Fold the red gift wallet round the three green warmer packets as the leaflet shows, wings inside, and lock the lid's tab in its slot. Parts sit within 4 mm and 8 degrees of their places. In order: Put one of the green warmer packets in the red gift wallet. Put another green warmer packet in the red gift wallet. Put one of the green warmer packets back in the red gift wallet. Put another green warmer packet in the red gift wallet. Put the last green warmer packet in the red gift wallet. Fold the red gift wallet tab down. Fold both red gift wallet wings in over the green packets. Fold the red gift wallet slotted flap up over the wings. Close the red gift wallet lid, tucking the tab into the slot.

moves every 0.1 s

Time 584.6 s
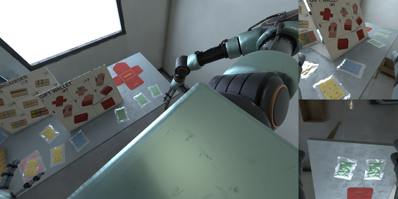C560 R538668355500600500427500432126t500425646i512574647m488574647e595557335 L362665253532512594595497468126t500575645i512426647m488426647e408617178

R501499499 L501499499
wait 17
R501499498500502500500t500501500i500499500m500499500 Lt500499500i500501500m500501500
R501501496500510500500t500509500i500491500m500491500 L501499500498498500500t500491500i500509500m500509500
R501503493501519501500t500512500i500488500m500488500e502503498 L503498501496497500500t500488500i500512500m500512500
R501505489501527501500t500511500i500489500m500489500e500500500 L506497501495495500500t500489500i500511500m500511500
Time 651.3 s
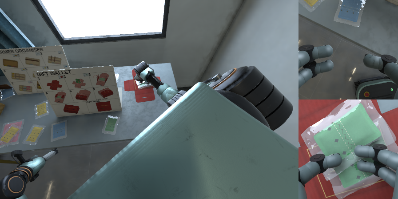C561 R487692399497592538599509486018t500483629i512516630m488519630e534624313 L382657266470582549586500551040t500529630i512472631m488472631e445630175

Rm500498500
Rm500498500
Rm500498500
Rm500498500
Rm500498500
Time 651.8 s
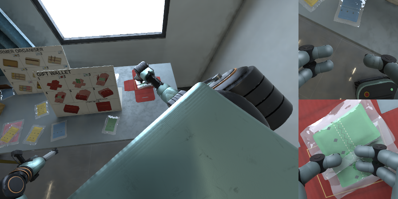C561 R487692399497592538599509486017t500483629i512516630m488517630e534624313 L382657266470582549586500551040t500529630i512472631m488472631e445630175

hold
Rm500498500
hold
hold
hold
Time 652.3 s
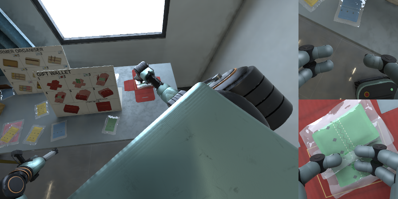C561 R487692399497592538599509486016t500483629i512516630m488515631e534624313 L382657266470582549586500551040t500529630i512472631m488472631e445630175

hold
hold
Rm500501500
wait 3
R499499499
R497499499
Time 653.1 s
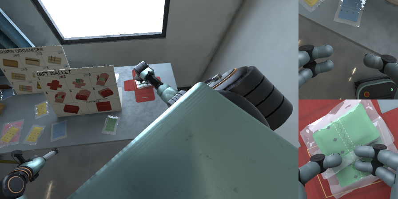C561 R486692399497592538599509486016t500483629i512516630m488516631e534624313 L382657266470582549586500551040t500529630i512472631m488472631e445630175

R495498499
R495498499
R495499499
R496499499
R498495499
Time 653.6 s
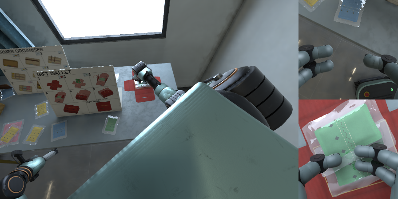C561 R484692399497593538599509486016t500483629i512516630m488516631e532624313 L382657266470582549586500551040t500529630i512472631m488472631e445630175

R500492499
R501491498
R501491498
hold
R501497499m500499499
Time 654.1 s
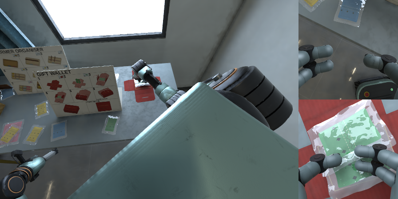C561 R484689399497592538599509486016t500483629i512516630m488516631e533624313 L382657266470582549586500551040t500529630i512472631m488472631e445630175

hold
hold
hold
R499500499499495500500t500495500i500505500m500505499
R497502498498490500500t500494500i500506500m500507499
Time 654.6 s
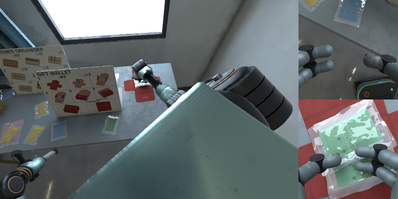C561 R483689398496593537599508490020t500481629i512518630m488518630e533624313 L382657266470582549586500551040t500529630i512472631m488472631e445630175

R496503499497488500500m500508500
R496503499497487500500m500506500
R496503499497487500500m500504500
R496502498497486500500m500502500
R498501497497485500500
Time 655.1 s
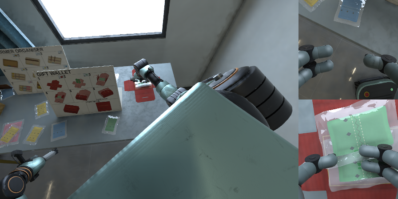C561 R481691398488595530599508514030t500477629i512522630m488525630e533623315 L382657266470582549586500551040t500529630i512472631m488472631e445630174

R500500496498484500500m500499500
R501500496498483501500
R500499496498483501500m500498500
R501499496498483500500m500497500
R500499496499482500500
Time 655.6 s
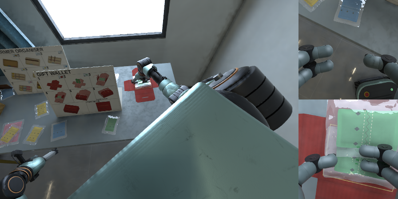C561 R481691396480596521590509543029t500477629i512522630m488523630e536622318 L382657266470582549586500551040t500529630i512472631m488472631e444630175

R500500496499482501500
R500500496498483501500
R501500496498483500500
R500499496498484500500
R500499497499489500500
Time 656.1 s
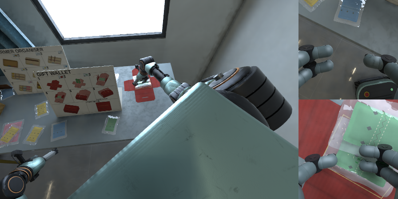C561 R480692394474596511573512567028t500477629i512522630m488522630e536620320 L382657266470582549586500551040t500529630i512472631m488472631e444630174

hold
hold
hold
R502496498
R504493498
R504488498
